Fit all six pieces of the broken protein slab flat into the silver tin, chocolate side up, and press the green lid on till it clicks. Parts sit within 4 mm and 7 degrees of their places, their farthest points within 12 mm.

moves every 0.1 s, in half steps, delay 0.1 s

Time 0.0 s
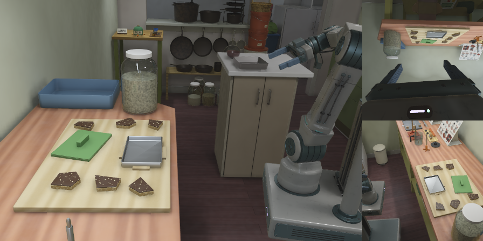C524 R591573561410543495509508401110e624542478

hold
B505500498
B517500494
B533500488
B547499483
B555499480
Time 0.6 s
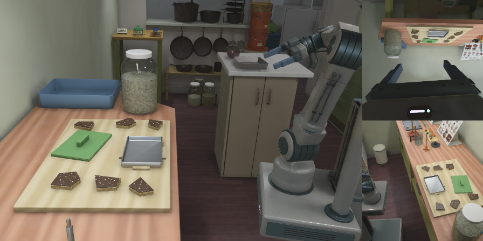C524 R584573563410543497507508401110e617542479

B557499480
B553499483
B543499485
B528500491
B512500499
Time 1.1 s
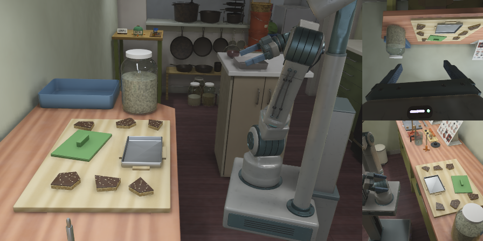C524 R562573571410543503501508400110e589542486

B507500512
B513500529
B525501549
B533502562
R494500499 B536502567
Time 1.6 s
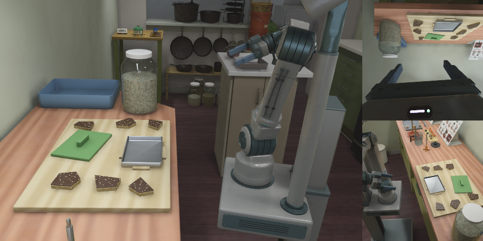C524 R549573570410543495510508401110e583542487

R499500498 B535502563
B530501553
B522501539
B511500520
hold
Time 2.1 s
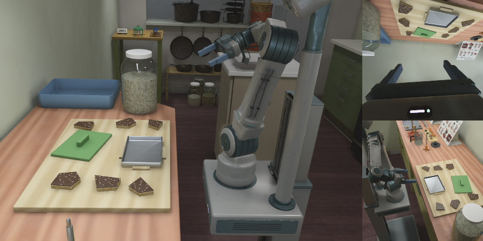C524 R523573563412543478528508404110e572542488

R506498501
hold
hold
hold
hold
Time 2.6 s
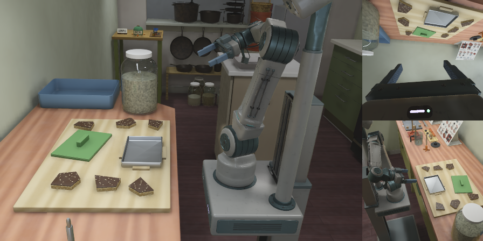C524 R524573563412543478528508404110e571542488

hold
R498500504
R494502509501498494500
R488506518502494492500
R480510525503492486500
R473512535503490483500
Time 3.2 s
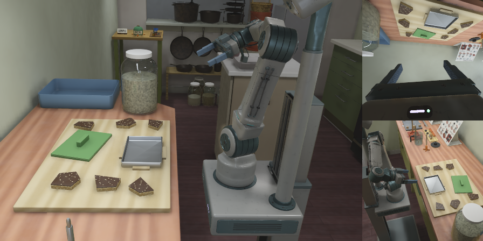C524 R522573564414546476530508405110e571541491

R465514542506486479500
R457520548507484478500
R446524552508482476500
R435528555510478472500
R422534556513476470500
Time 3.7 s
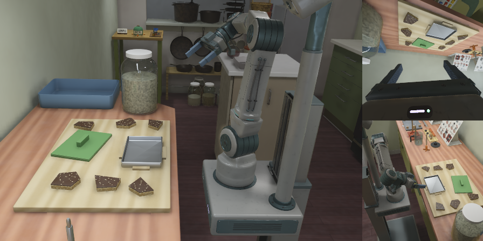C524 R513578575427561469543506410110e564538506

R410538557516474470500
R400542552517470472500
R387548546520468472500e419516580
R375556539521468474500e406524572
R366560529524466475500e398530563
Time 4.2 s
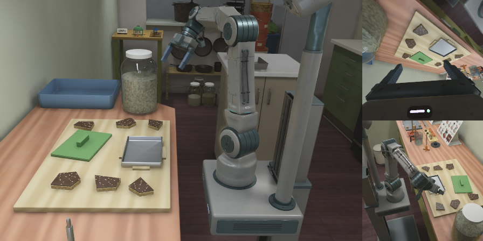C524 R489588589456582464566503425110e548539529

R362562519525464476500e395538555
R357566508524462479500e390546544
R352570494525464483500
R354572482524464486500
R360572470522464490500
